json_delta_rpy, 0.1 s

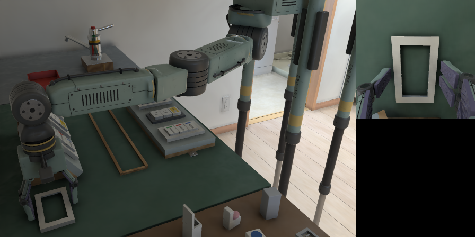R 895 231 21, 0 0 -100, 100 0 0, 81. Base. Camera 898 876 540, -39 -80 -47, -90 44 0

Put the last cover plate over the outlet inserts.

{"arm": {"position": {"x": 0.1, "y": -0.1, "z": -0.5}, "grip": 0.48}}
